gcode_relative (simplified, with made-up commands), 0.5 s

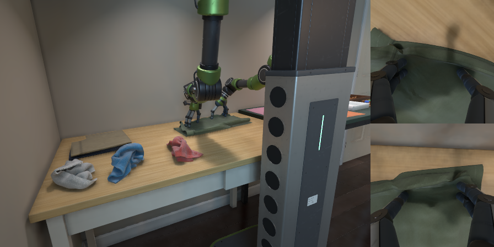R 661 -144 842, 31 1 -95, 14 -99 4, 95, tips 0 -57 145, 12 55 147, -12 56 147. L 584 90 841, 13 12 -98, 55 -83 -3, 100, tips 0 59 146, 12 -58 147, -12 -58 147. Base. Camera -583 610 1184, 90 -36 -26, -38 -92 -5

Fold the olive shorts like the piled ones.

T1 G91 G1 X8.5 Y-2.9 Z-0.4 A0.0 B0.0 C0.0 S112.9
T1 M100 (thumb) 0.0 -10.3 -0.6
T1 M100 (index) 0.0 6.7 -0.8
T1 M100 (middle) 0.0 10.6 -0.8
T2 G91 G1 X6.1 Y6.8 Z-1.2 A-0.1 B-0.1 C-1.5 S113.0
T2 M100 (thumb) 0.0 6.2 -0.9
T2 M100 (index) 0.0 -5.2 0.2
T2 M100 (middle) 0.0 -7.6 -0.8
